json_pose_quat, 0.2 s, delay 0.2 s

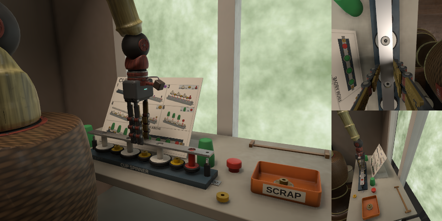R 358 -166 102, 0 0 -100, -97 22 0, 33. Camera -302 -488 338, 92 33 -21, 33 -94 -4
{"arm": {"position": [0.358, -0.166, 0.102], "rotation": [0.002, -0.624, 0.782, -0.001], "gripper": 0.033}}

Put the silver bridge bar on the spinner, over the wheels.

{"arm": {"position": [0.358, -0.166, 0.092], "rotation": [0.001, -0.624, 0.782, -0.001], "gripper": 0.022}}
